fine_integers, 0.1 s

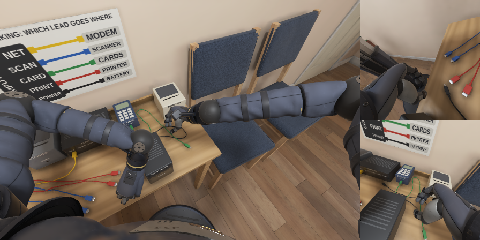R 451 99 162, -22 35 -91, 84 54 0, 20, tips 15 29 124, 24 64 125, 7 65 126, -10 40 66, -21 39 60. L 218 212 88, 2 15 -99, 99 -13 0, 24, tips 15 -27 124, 23 -66 125, 6 -67 125, -10 -40 66, -21 -39 60. Base. Head 9 54. Camera 122 11 685, 57 9 -81, 15 -99 0
45058,9898,16153,-13213,-24122,-2880,2009,1490,2933,12396,2355,6422,12511,673,6462,12558,-975,4002,6577,-2137,3864,5997,21797,21164,8839,-22838,-20064,-1738,2416,1502,-2744,12426,2343,-6636,12522,612,-6683,12499,-982,-4010,6604,-2124,-3892,5969,0,0,0,1498,9500

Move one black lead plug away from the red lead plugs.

45059,9905,16155,-13223,-24121,-2877,2041,1502,2927,12394,2282,6392,12588,724,6426,12556,-982,4027,6551,-2116,3858,6000,22823,22282,9964,-19899,-22843,-1477,2450,1515,-2725,12417,2352,-6606,12519,610,-6667,12499,-993,-4017,6574,-2074,-3902,5914,2,0,-2,1483,9499
